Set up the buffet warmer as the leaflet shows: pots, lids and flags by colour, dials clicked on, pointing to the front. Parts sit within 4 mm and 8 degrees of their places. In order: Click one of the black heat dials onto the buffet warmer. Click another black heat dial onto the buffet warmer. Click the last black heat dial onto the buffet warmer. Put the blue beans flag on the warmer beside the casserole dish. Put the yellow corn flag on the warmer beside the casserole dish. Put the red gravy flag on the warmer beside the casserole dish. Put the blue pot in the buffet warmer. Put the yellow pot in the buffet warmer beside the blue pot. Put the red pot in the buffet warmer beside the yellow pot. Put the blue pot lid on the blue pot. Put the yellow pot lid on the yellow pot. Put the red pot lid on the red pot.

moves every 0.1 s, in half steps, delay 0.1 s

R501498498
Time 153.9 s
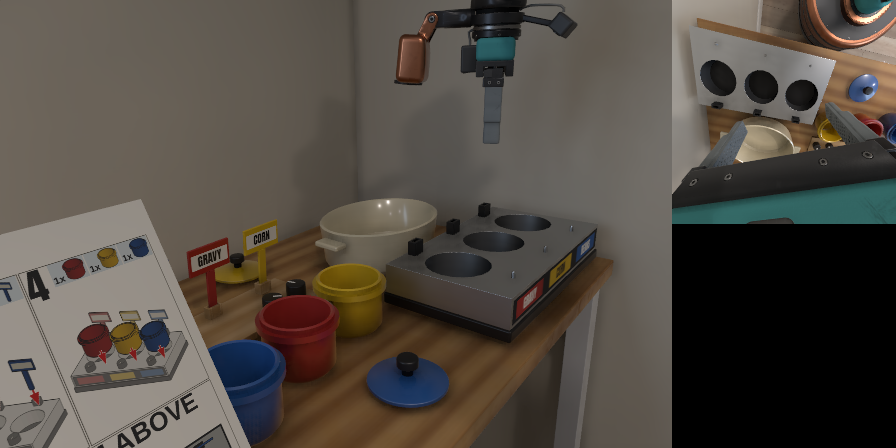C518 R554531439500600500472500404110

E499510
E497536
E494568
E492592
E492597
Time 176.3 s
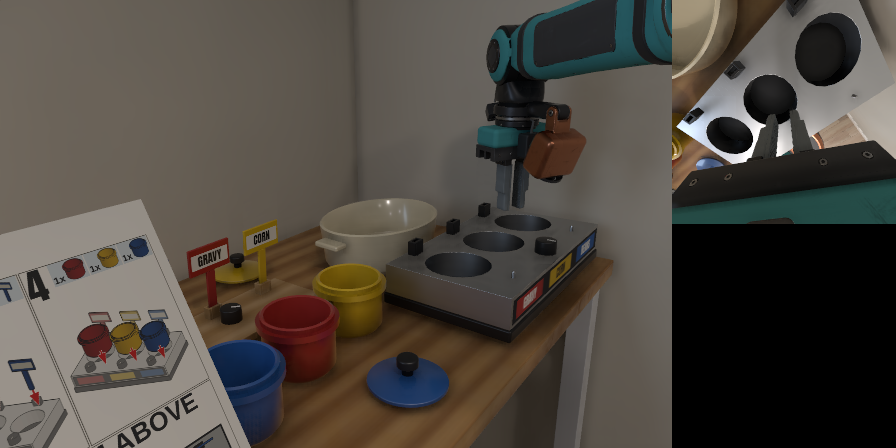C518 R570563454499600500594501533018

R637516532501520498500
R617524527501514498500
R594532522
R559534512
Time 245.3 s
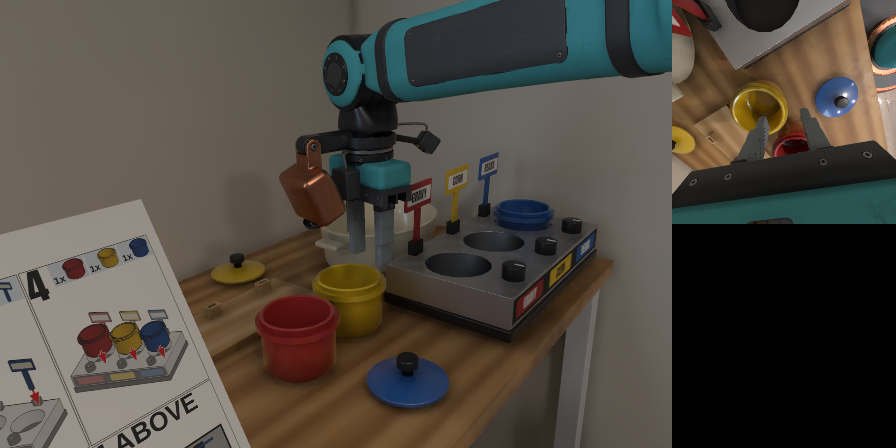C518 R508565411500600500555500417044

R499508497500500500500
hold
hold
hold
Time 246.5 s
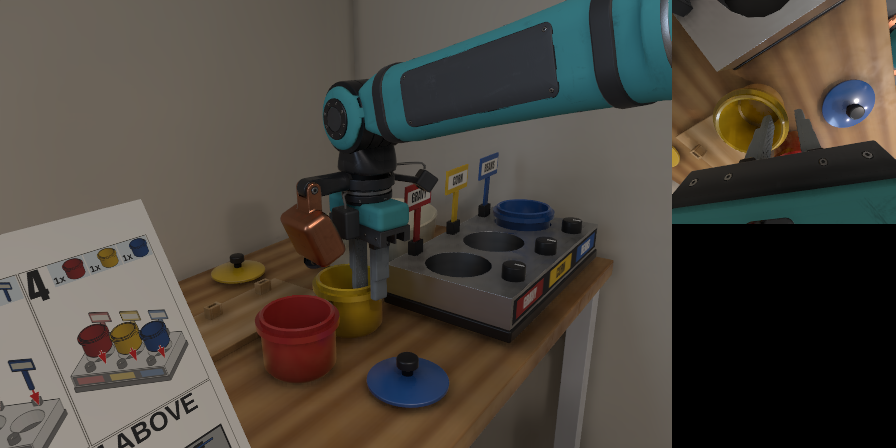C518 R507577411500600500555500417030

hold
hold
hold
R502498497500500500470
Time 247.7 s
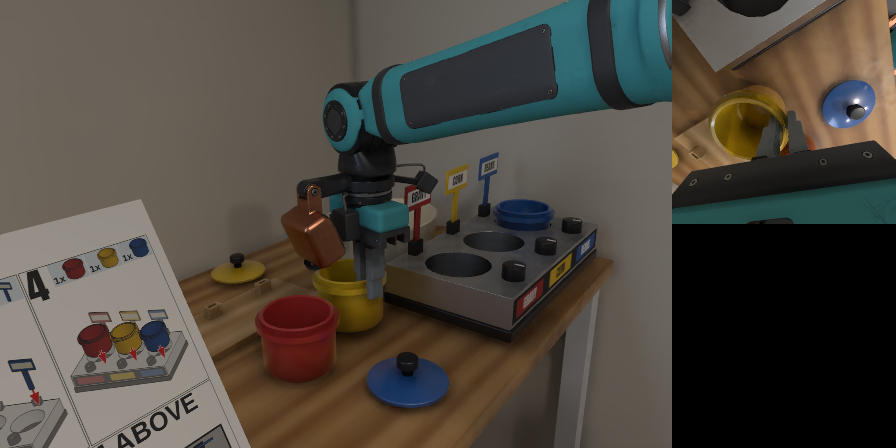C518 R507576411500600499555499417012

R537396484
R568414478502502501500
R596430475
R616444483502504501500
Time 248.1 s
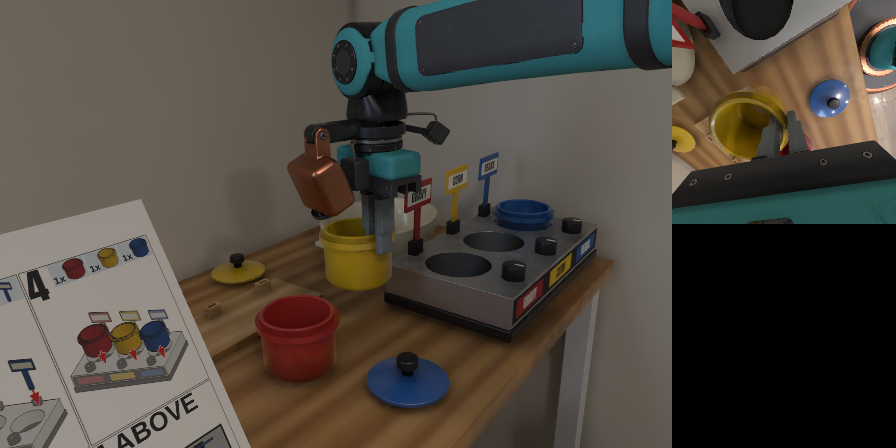C518 R512560409500600500555500416012

R626458494501504498500
R629468510501506498500
R629478525501506498500
R626486544501506498500
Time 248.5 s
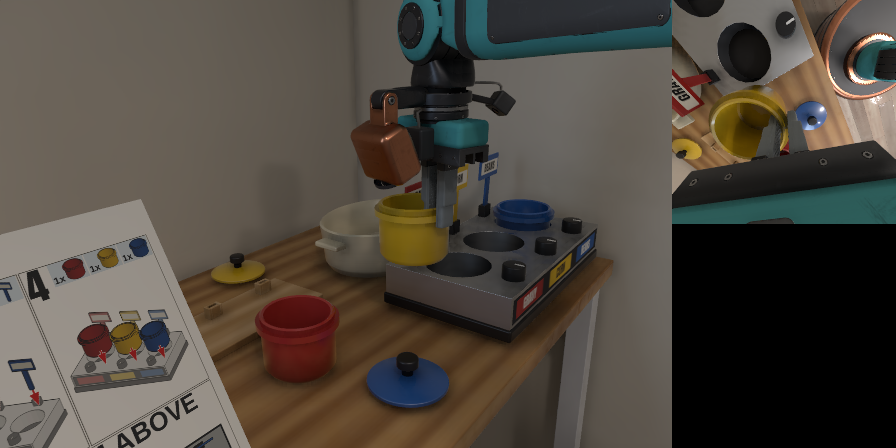C518 R532552408500600500553500415012

R619492562501506498500
R610498578
R599506591501504498500
R586514603501504498500
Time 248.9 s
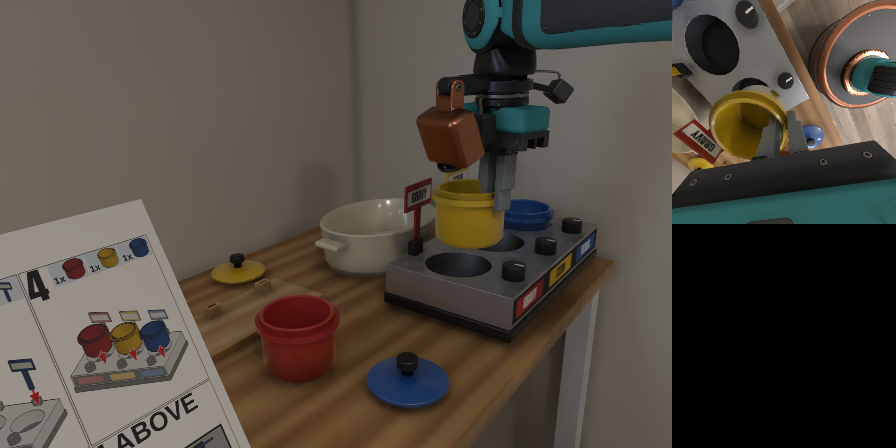C518 R551550417500600500550500414012

R571522610501506498500
R554528604
R537532589
R523530563
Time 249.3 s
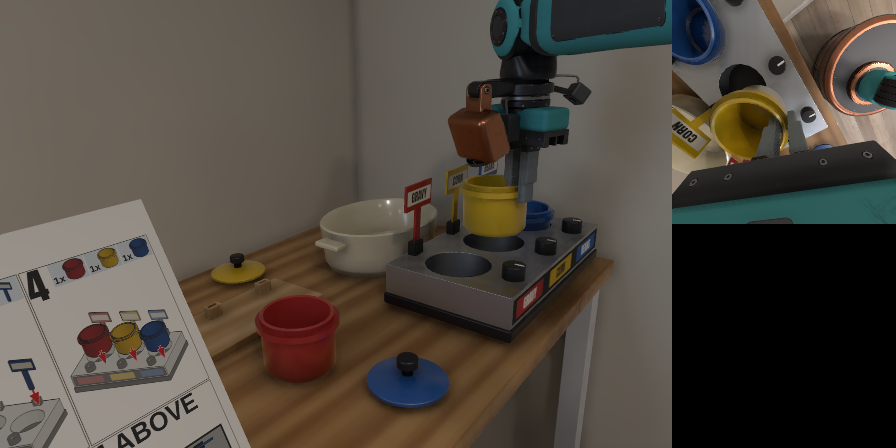C518 R564554434500600499548499412012

R511526538502500501500
R505518516
R502514505
hold
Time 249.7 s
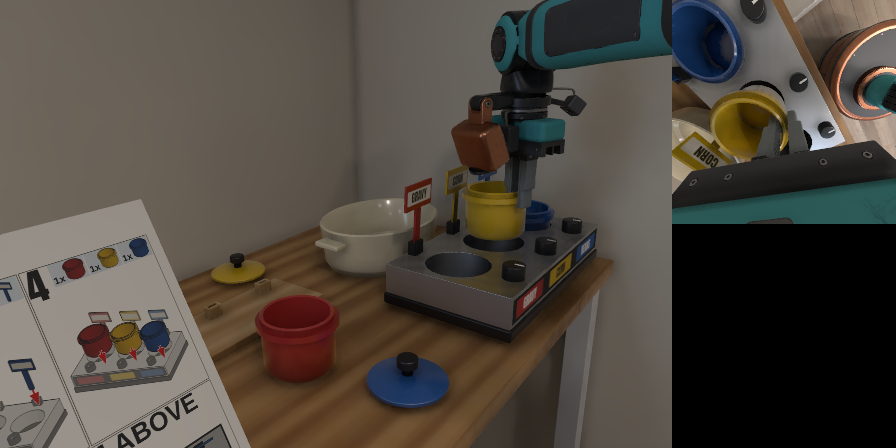C518 R566559443500600499548499412012

hold
hold
R501496498502500501500
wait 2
R503514499
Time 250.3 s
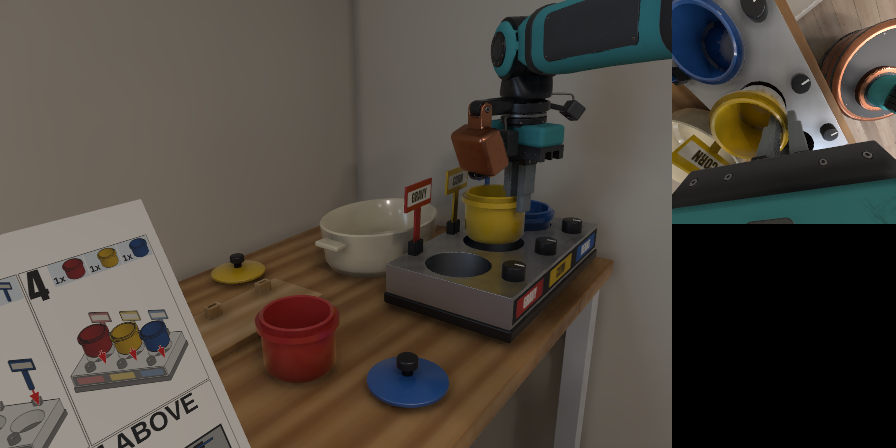C518 R566560443500600500548500412012

R503532499
R503550499
R503556499
R501550498
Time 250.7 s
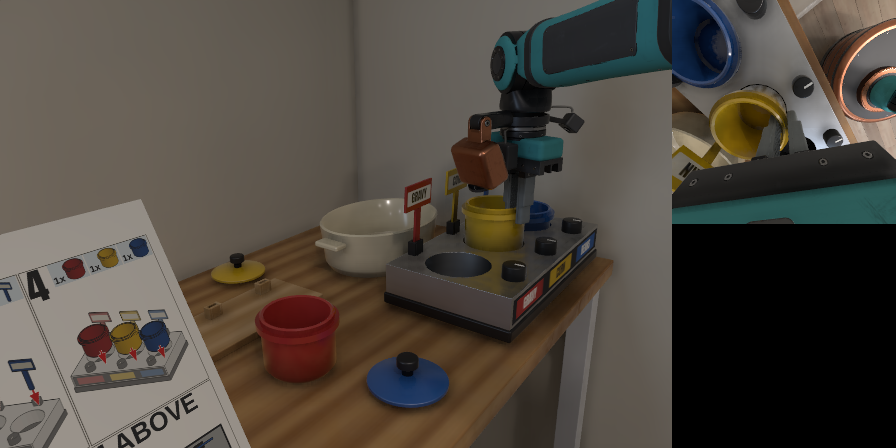C518 R567566443500600500548500412012

R501542498
R501528498
R502516496
R502506496
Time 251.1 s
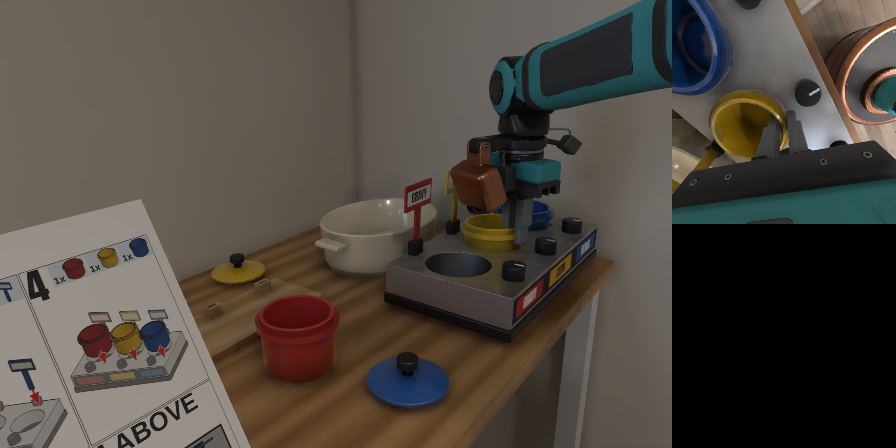C518 R567573443500600500548500412012

hold
R501500498
hold
hold
R501496498502500501500
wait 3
R502498496500500500513
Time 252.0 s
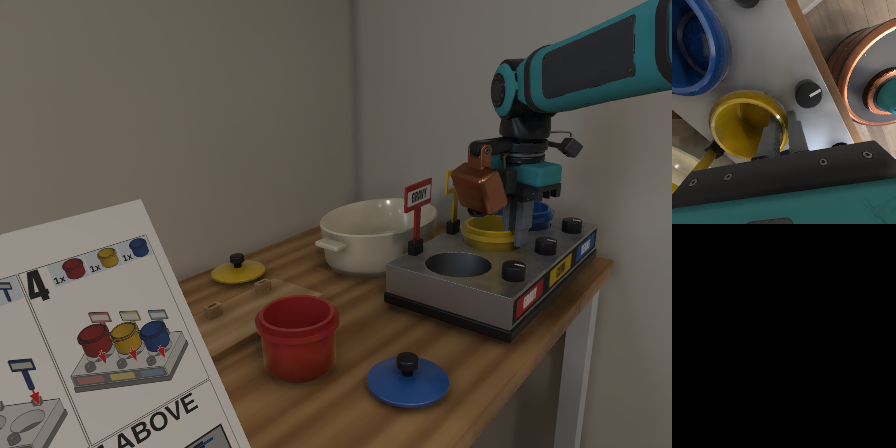C518 R567574443499600501548501412012

hold
hold
hold
R501488498
R501470498498500499500
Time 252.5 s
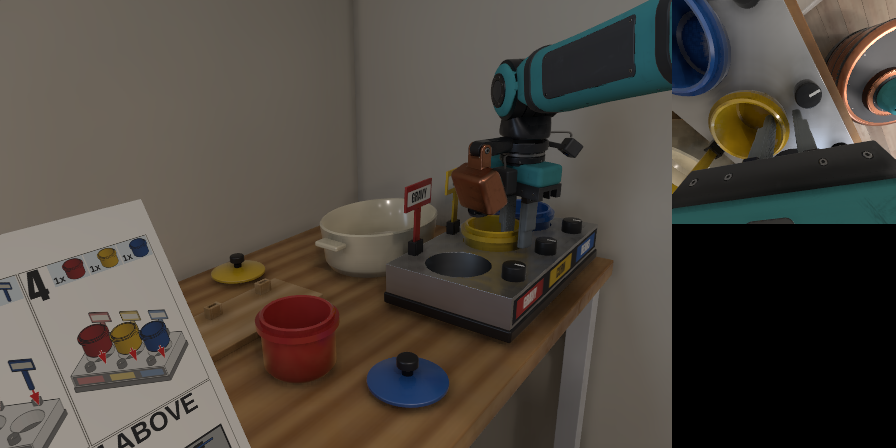C518 R567574443500600501548501412025

R495450493
R476440480
R453440461500500500519
R425448441500498500500
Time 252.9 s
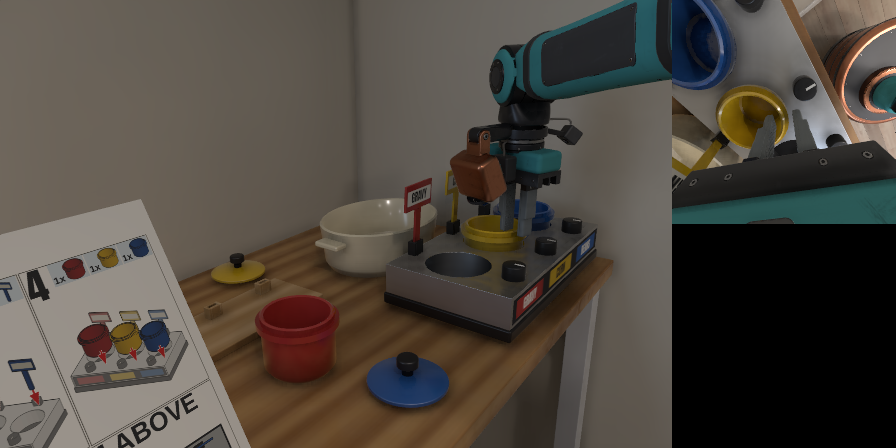C518 R566568442500600500548500412025

R406458426
R395470418500496500500
R392478415499496502500
R390484414499496502500
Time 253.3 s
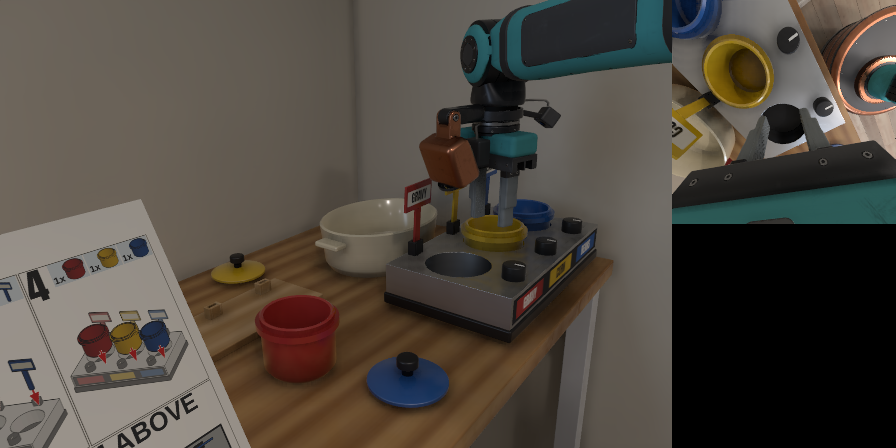C518 R551560432501600500549500413044

R390488415499496502500
R388492413499496502500
R387496412499494502500
R388500411
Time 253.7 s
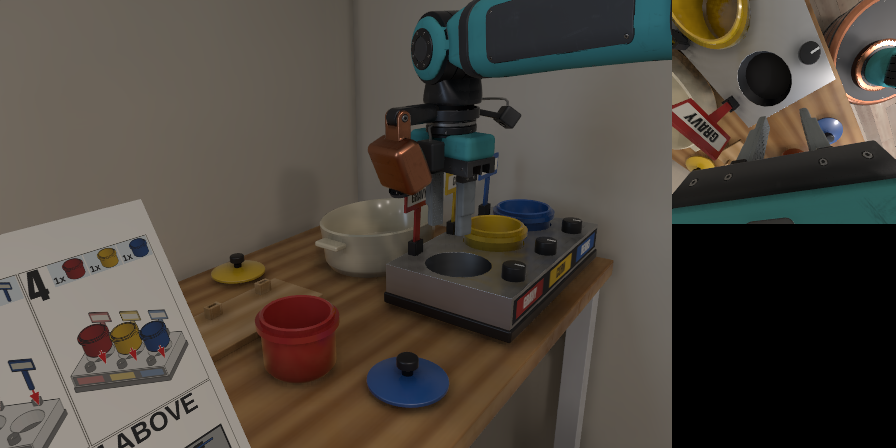C518 R533558418501600500551500414044

R387504412499494502500
R389506414
R389512413499496502500
R389516414499496502500
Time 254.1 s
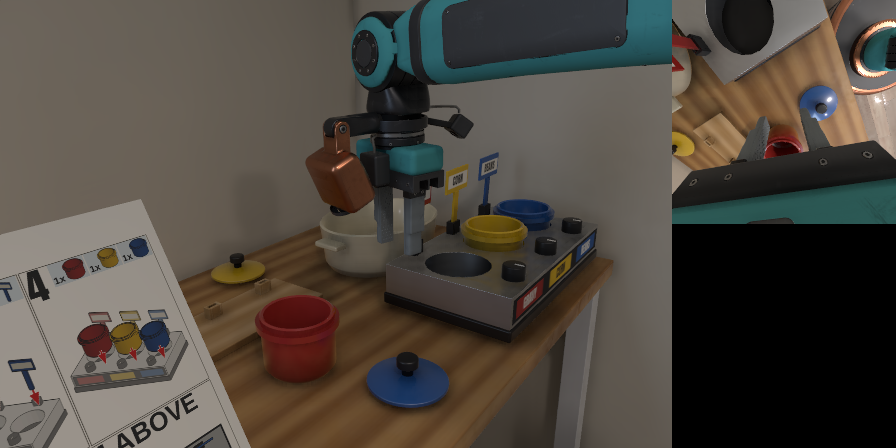C518 R514559404501600500553500415044

R396522417499496502500
R411528431
R432530446
R456528464
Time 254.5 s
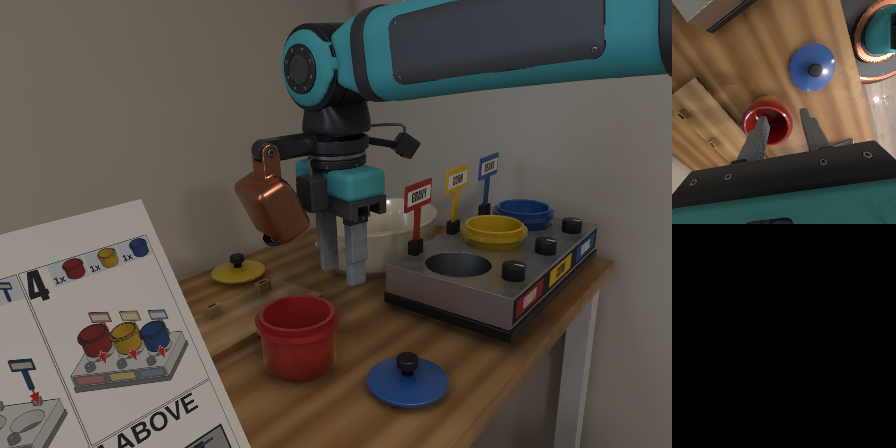C518 R497562391501600501555500416044

R475522479
R489514491
R496510495
hold
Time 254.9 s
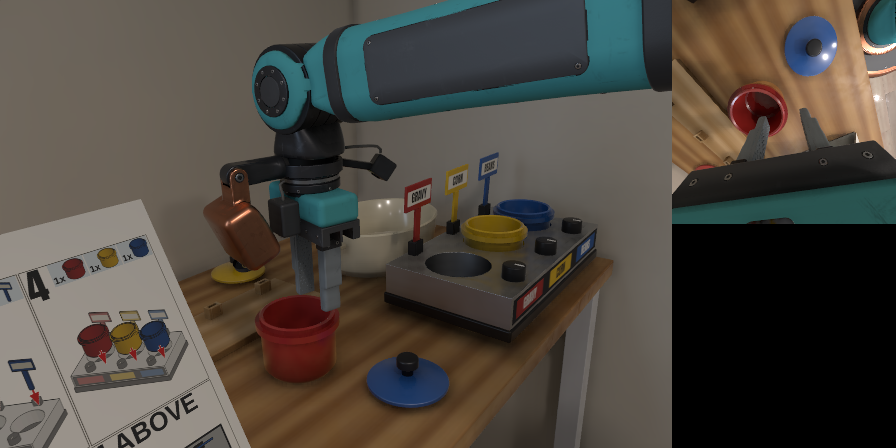C518 R491567386500600500555500416044

hold
R501498498
hold
hold
R501514498500500500486
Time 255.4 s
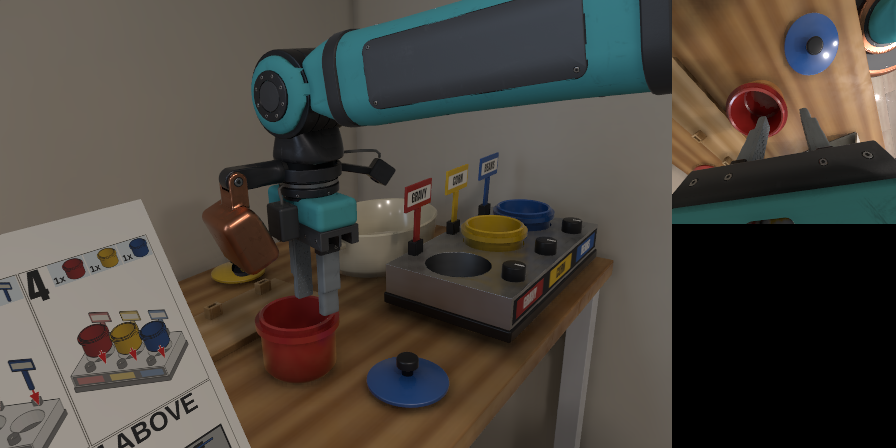C518 R490567386500600500555500416044

R501530498
R501544498
R501548498
R501546498
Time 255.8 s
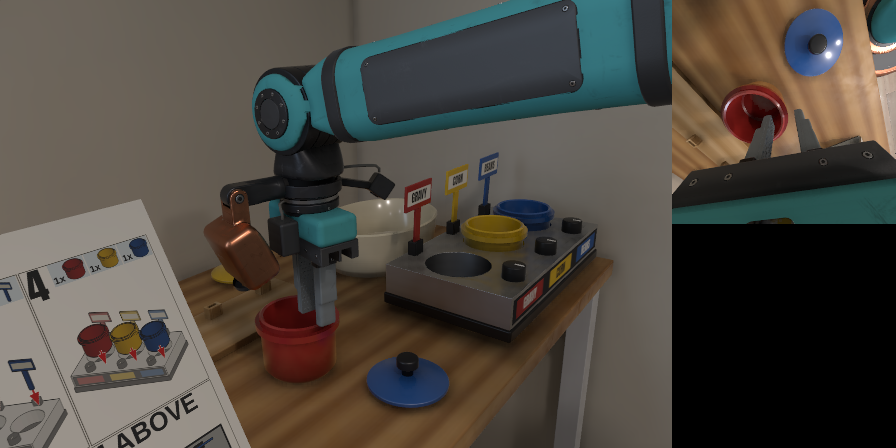C518 R490573386500600500555500416030

R501538498
R501526498
R501516498
hold
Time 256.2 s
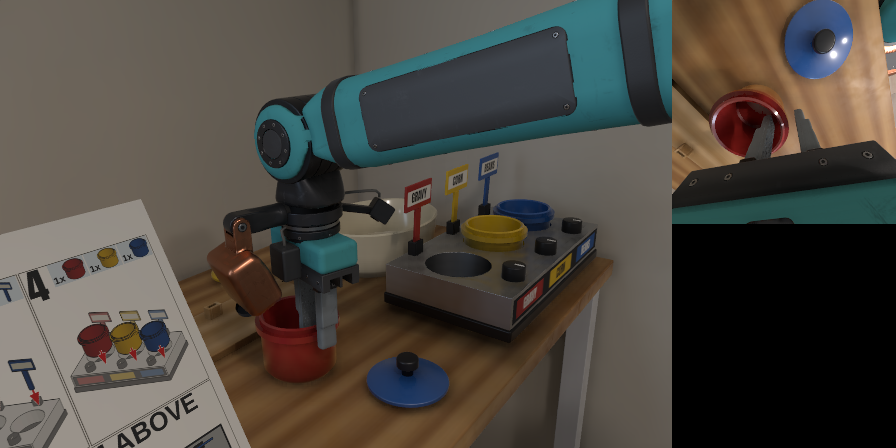C518 R490579386500600500555500416030

hold
hold
R501498498500500500470
hold
hold
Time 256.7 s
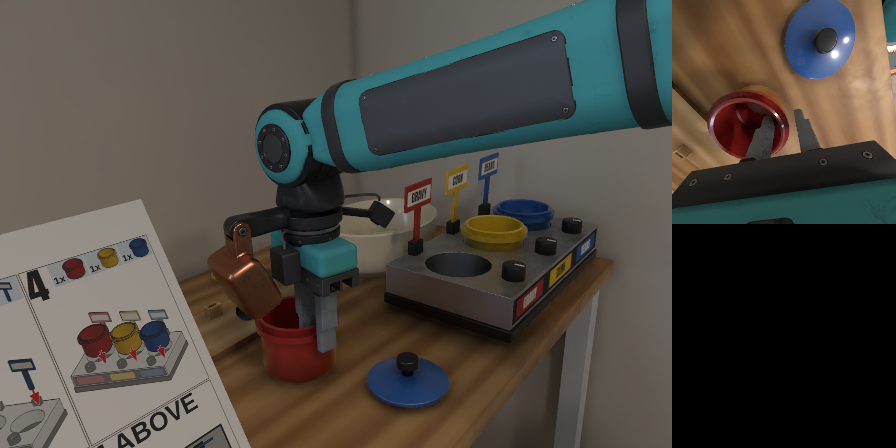C518 R490580386500600500555500416024

hold
R501486498
R502464497
R511436498
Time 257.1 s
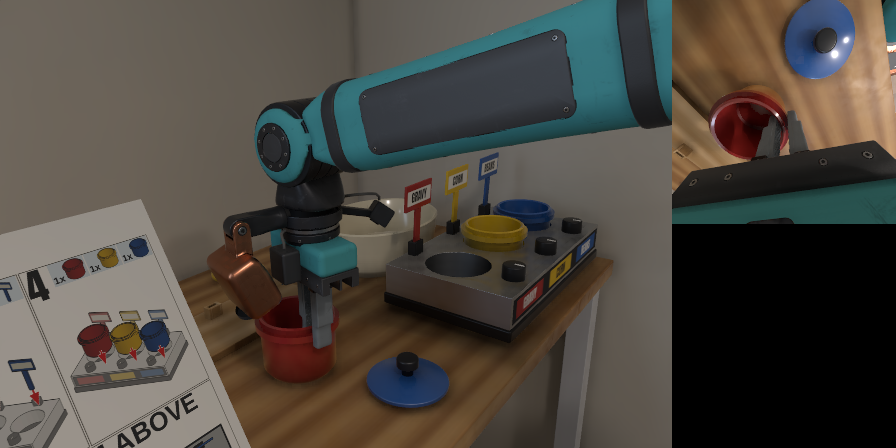C518 R490579386500600500555500417012

R529414500
R557410504
R588420512502502501500
R612438523502506501500
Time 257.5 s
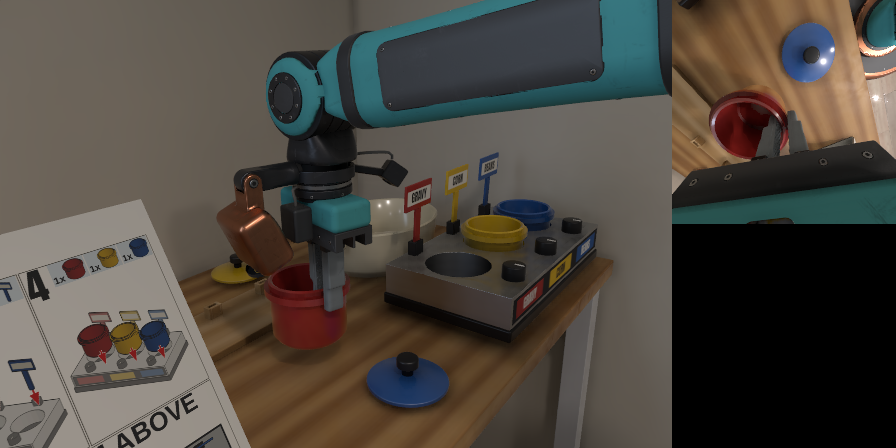C518 R496566386500600499555499416012

R624452534
R627464544501506498500
R626474556501506498500
R621482566501506498500
